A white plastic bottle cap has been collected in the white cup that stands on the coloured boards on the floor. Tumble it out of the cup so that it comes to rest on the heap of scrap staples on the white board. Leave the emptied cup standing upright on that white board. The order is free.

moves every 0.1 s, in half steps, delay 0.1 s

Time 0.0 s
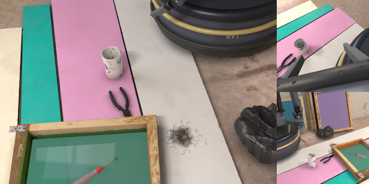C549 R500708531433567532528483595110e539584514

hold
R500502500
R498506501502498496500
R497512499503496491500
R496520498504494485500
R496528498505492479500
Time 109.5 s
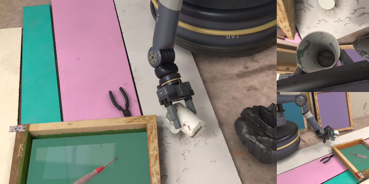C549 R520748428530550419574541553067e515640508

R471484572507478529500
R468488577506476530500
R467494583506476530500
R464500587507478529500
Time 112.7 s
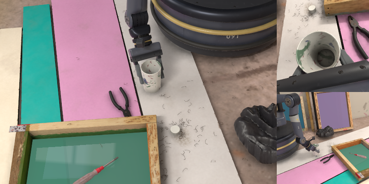C549 R493763490519577439405500470067e485634529

hold
R500502500500500500522
hold
hold
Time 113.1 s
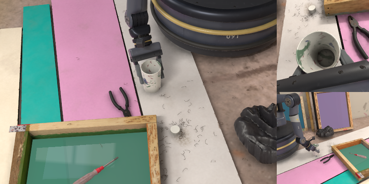C549 R493764490519577439405500470070e485634529

hold
R500498500500500500510
R499480503
R497454507500500500504
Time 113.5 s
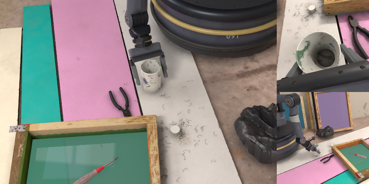C549 R493764490519577439405500470093e485634529

R495430513
R493412519500500500509
R493408526
R491406533
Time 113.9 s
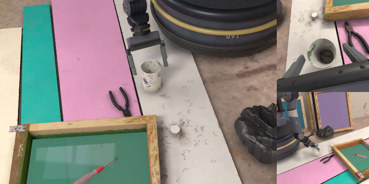C549 R492750492519577439405500470110e484620532

R491420533
R491436530
R495462521
R498486508
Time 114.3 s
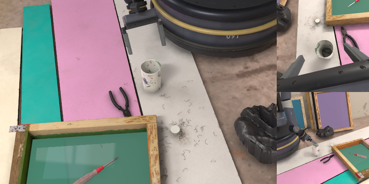C549 R491733499519577439404499470110e484602539

R498498501
hold
hold
hold
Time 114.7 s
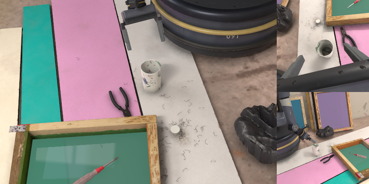C549 R490730500519577439405500470110e483601541

hold
hold
hold
hold
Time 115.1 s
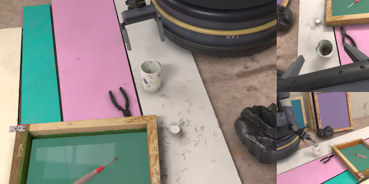C549 R490730500519577439405500470110e483601541

hold
hold
hold
hold
